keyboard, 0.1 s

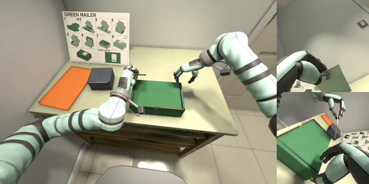R 201 389 362, 1 100 -1, -98 1 20, 40, tips 13 13 104, 18 65 105, 3 65 105. L -15 325 344, 39 51 77, 8 81 -58, 0, tips 13 -36 104, 18 -44 105, 3 -46 105. Base. Head 7 43. Camera 1328, -2 79 61, 100 2 0

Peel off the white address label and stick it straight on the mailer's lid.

L> d21 s6 e1
